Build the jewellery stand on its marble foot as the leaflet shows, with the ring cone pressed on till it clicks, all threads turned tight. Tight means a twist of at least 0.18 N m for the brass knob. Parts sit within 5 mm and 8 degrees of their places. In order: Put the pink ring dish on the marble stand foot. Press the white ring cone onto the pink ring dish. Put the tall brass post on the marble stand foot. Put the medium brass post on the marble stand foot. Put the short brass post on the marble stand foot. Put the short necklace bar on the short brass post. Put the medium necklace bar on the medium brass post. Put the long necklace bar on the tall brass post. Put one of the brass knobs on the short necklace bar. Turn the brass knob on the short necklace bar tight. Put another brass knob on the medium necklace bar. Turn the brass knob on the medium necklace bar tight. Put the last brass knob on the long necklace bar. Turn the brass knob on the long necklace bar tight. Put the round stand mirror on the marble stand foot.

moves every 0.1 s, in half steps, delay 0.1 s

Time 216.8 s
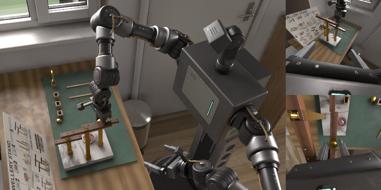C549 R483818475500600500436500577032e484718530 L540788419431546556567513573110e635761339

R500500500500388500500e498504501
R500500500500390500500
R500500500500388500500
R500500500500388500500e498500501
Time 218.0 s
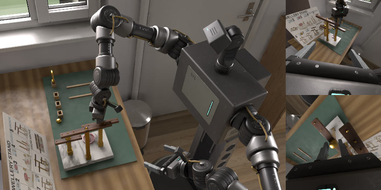C549 R483818475500600500497500400032e485718530 L540788419431546556567513573110e635761339

hold
R500498500500500500482
hold
hold
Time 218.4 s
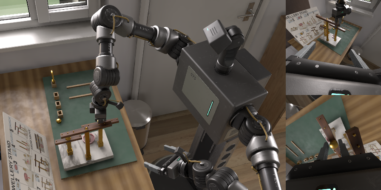C549 R483818475500600500510500400032e485717530 L540788419431546556567513573110e635761339

hold
R500500500500506500500
R500500500500538500500
R501500502500578500500
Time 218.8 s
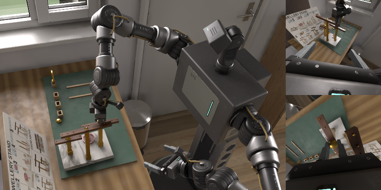C549 R483818475500600500508500400024e485717530 L540788419431546556567513573110e635761339

R501500502499598498500
R501500502499604498500e494512505
R500500500500604500500
R500500500500604500500
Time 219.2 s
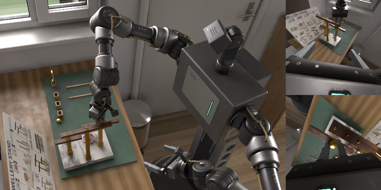C549 R483818475500600500447500415024e483720531 L540788419431546556567513573110e635761339

R500500500500604500500
R500500500500604500500
R500500500500606500500e495510503
R501500502500606500500
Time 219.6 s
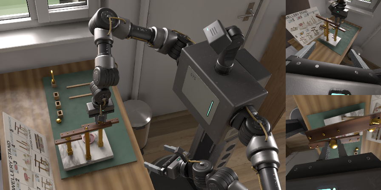C549 R483818475500600500403500475024e482723532 L540788419431546556567513573110e635761339

R501500502500604500500
R501500502500604500500
R500500500502604499500
R500500500502602499500e496510500
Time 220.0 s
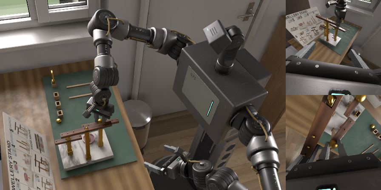C549 R483818475500600500412500548024e480726533 L540788419431546556567513573110e635761339

R500500500500570500500
hold
hold
hold
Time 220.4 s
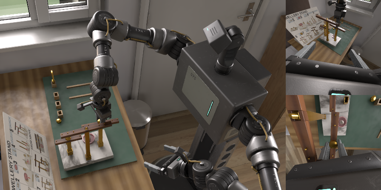C549 R483818475500600500445500583025e480728533 L540788419431546556567513573110e635761339

R500500500500546500500
R500500500500584500500e498502501
R498500501500566500500
hold
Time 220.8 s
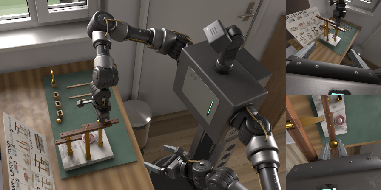C549 R483818475500600500471500596026e479728533 L540788419431546556567513573110e635761339

R501500502
hold
R501500502500506500500
R500500500500532500500
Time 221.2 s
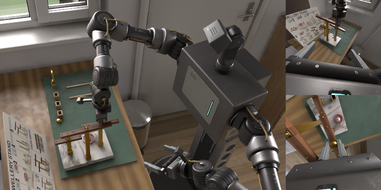C549 R483818475500600500482500598025e479728533 L540788419431546556567513573110e635761339

R500500500500556500500e500502500
R500500500500536500500
R501500502500502500513
hold
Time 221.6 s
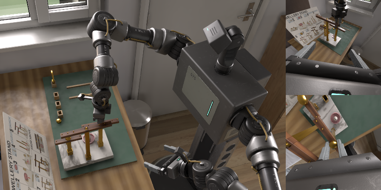C549 R483818475500600500505500600025e479728533 L540788419431546556567513573110e635761339

hold
hold
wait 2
R496490502
R494480505
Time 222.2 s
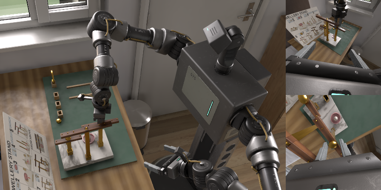C549 R483818475500600500503500600038e479728533 L540788419431546556567513573110e635761339

R489466508e511468512
R484462513500498500500e516456514
R473470521500488500500e513466520
R460490527500478500500
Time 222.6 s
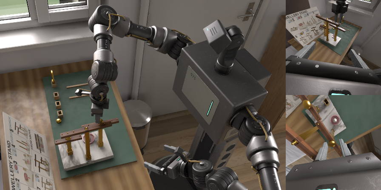C549 R480811477500600500501500600038e481722535 L540788419431546556567513573110e635761339

R446518535500470500500
R436542542500464500500
R433558544501462502500
R434560541501462502500
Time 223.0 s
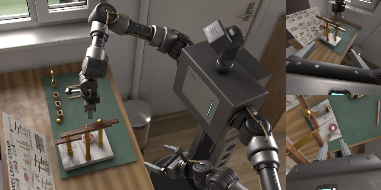C549 R468816485500600500478500598038e480724541 L540788419431546556567513573110e635761339

R436562542500462500500
R436562542498462501508e482550523
R435564540499462503500e482560525
R436564542501462502500e483562515
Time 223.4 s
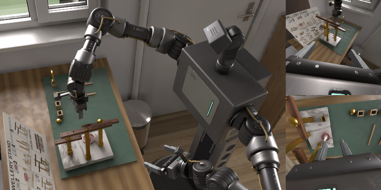C549 R455829494500600500452500588046e477732545 L540788419431546556567513573110e635761339

R435564543500462500500e487560514
R435562540500462500500e490554507
R437562539501464502500e491560500
R439562539501462502500e493558495
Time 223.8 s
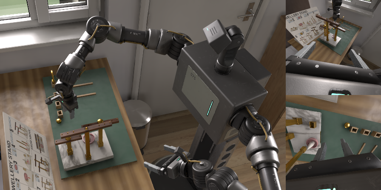C549 R441843502500600500430500572046e474745548 L540788419431546556567513573110e635761339

R441564538498464501500e496558488
R442564537498464501500e497560486
R457558527499472503500
R473550517501480502500
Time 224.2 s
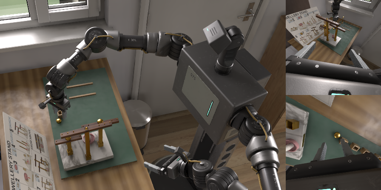C549 R429856510500600500414500551046e473758545 L540788419431546556567513573110e635761339

R487532505
R496516500e501522493
R501506497e501516502
hold
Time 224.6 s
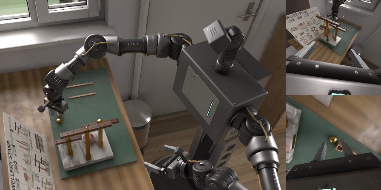C549 R426862511500600500411500546046e473765542 L540788419431546556567513573110e635761339

hold
hold
hold
R500520500500498500500
R500540500
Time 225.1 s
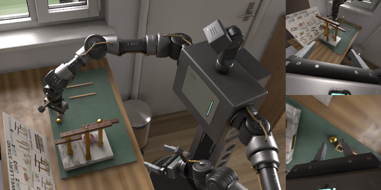C549 R426862512500600500411500546046e473765542 L540788419431546556567513573110e635761339

R502548499
R500540500
R501526502
R502510499
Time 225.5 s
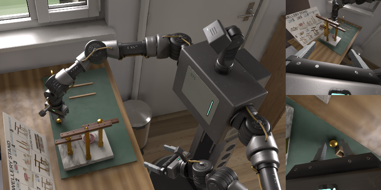C549 R426871512500600500411500545046e474772539 L540788419431546556567513573110e635761339

hold
R500500500
R498500501500500500468
hold
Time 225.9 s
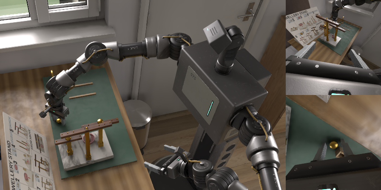C549 R426872511500600500411500545046e474773539 L540788419431546556567513573110e635761339

hold
R503500501
hold
hold
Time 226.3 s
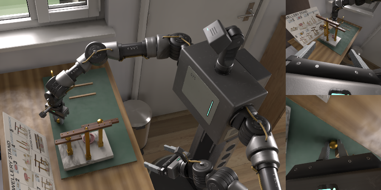C549 R426872512500600500411500545025e474773539 L540788419431546556567513573110e635761339

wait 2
R500488500
R500472500500498500500
R505454493498486501500
R512438485498474501500
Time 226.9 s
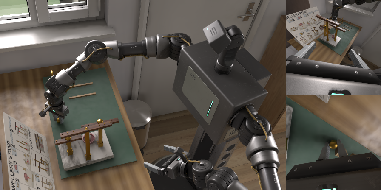C549 R426870512500600500411500545024e474771540 L540788419431546556567513573110e635761339

R524420472500462500500
R533408460501452497500
R537406454501446497500
R540406452500444500500
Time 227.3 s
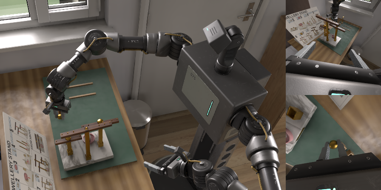C549 R431854506499600499402499520024e473758543 L540788419431546556567513573110e635761339

R541406449500442500500
R542408451502444499500
R544408446501444497500
R545410443499442498500
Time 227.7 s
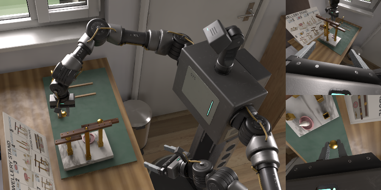C549 R439835496499600499402499480024e475743542 L540788419431546556567513573110e635761339

R548414441500442500500
R550418440502442499500
R552422435502442499500e530434453
R553426432500442500500
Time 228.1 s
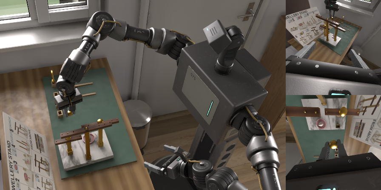C549 R449817484500600499419499441024e479729535 L540788419431546556567513573110e635761339

R558432429500442500500
R559440427500444500500
R559448427500444500500
R556456430500446500500
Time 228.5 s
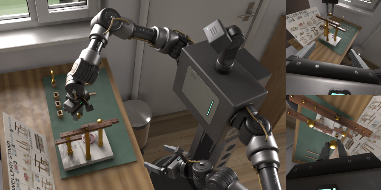C549 R461802469499600500451500413024e486717525 L540788419431546556567513573110e635761339

R544478446500456500500
R528498463500468500500
R511510483499484498500
R503510496
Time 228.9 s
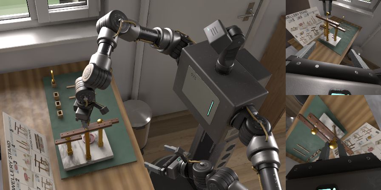C549 R470797457499600500481500402024e492713515 L540788418431546556567513573110e635761339

R499508503
hold
hold
hold
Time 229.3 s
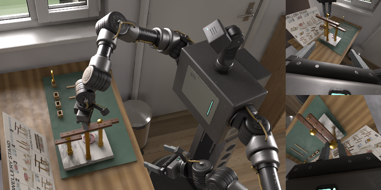C549 R471799457500600499483500401024e491713515 L540788419431546556567513573110e635761339

R499504498
R496508497503500501500
R497508499
R500506500
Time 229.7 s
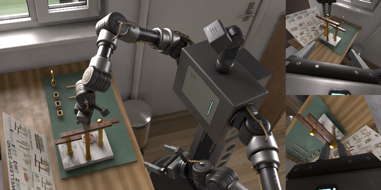C549 R470800456500600500483500401024e491714514 L540788419431546556567513573110e635761339

R500508500
R500512500
hold
hold
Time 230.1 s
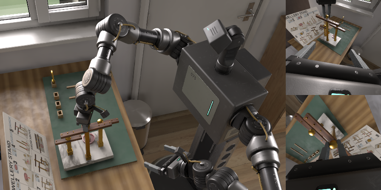C549 R470801456499600500483500401024e491715513 L540788419431546556567513573110e635761339

hold
R498498501
R499488503
R500486500
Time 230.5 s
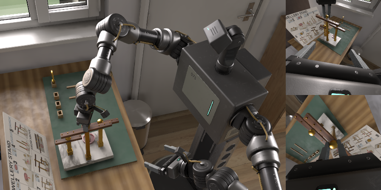C549 R470801456499600501483501401024e491715513 L540788419431546556567513573110e635761339

hold
R503496501
hold
hold
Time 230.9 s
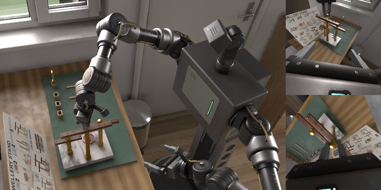C549 R470799456500600501483501401024e492714513 L540788419431546556567513573110e635761339

hold
hold
R499504503497500499500
R497508504
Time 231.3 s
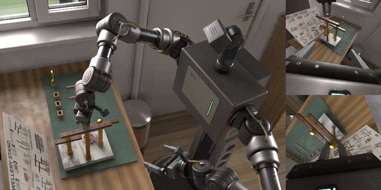C549 R470799456500600501483501401024e492714513 L540788419431546556567513573110e635761339

R497508504
R499506503
R500508500
R502512499
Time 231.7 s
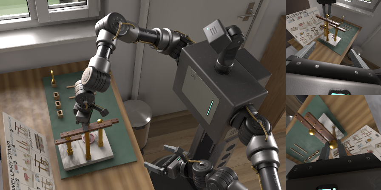C549 R470800457500600500483500401024e491715515 L540788419431546556567513573110e635761339

hold
hold
hold
R496498502
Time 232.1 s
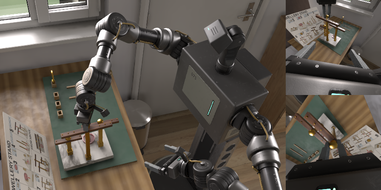C549 R470801456500600499483499401024e491715515 L540788419431546556567513573110e635761339

R499488503
R500486500
hold
hold
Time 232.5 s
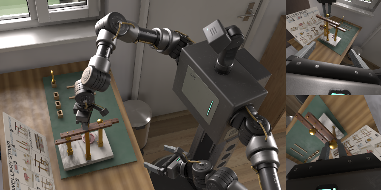C549 R470799457500600500483500401024e491714515 L540788419431546556567513573110e635761339

hold
hold
hold
hold
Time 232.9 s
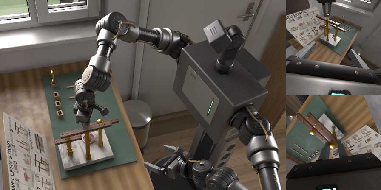C549 R470799457500600500483500401024e491714515 L540788419431546556567513573110e635761339

R504502498
R504506495
R502508495
R499506498
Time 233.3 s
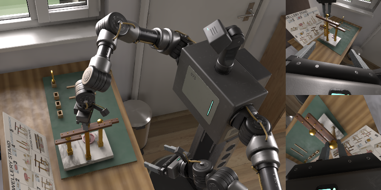C549 R470800456500600500483500401024e491714514 L540788419431546556567513573110e635761339

R500510500
R501512502
R501510502
hold
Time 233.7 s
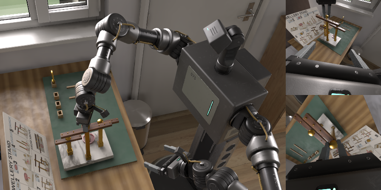C549 R470801456500600499483499401024e491715514 L540788419431546556567513573110e635761339

hold
R498498501
R499488503
R500486500
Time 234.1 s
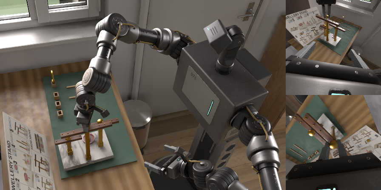C549 R470801456500600499483499401024e491715514 L540788419431546556567513573110e635761339

hold
hold
R500498500
hold
